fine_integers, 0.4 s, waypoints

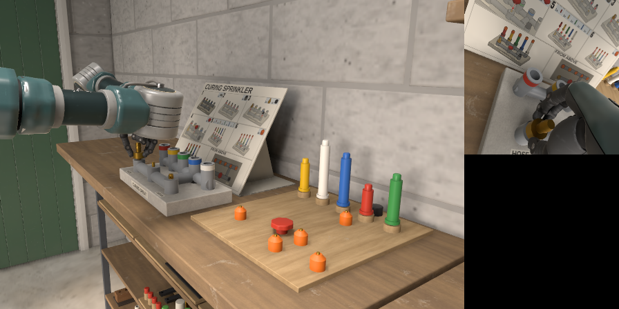R 498 -457 89, 0 0 -100, -6 -100 0, 22, tips 15 29 124, 24 65 125, 6 65 125, -10 43 56, -22 41 51. Base. Camera -563 -398 322, 93 -29 -23, -30 -95 0
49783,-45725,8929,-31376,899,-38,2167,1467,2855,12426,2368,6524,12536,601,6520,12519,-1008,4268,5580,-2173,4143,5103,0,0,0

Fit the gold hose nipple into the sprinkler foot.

49715,-45695,8930,-30545,7081,59,653,1678,4168,12020,2276,5644,12355,595,5998,12337,-1032,4255,5588,-2129,4133,5127,-6,3,-4
